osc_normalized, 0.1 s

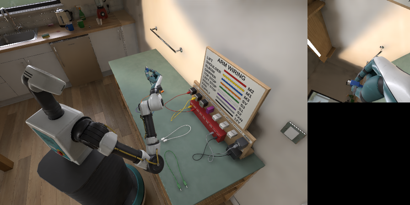R 494 -207 461, 35 88 32, 94 -35 -4, 2, tips 16 34 124, 16 56 125, 7 46 62, -10 43 55, -22 42 51. Base. Camera -207 -639 1039, 60 35 -72, 45 -89 -6

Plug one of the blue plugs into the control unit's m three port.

[0.061, -0.076, 0.037, 0.052, 0.107, -0.027, 1.00, 0.000, 0.000, 0.000, 0.000, 0.000, 0.000, 0.000, 0.000, 0.000, 0.000, 0.000, 0.000, 0.000, 0.000, 0.000, 0.000, 0.000, 0.000]
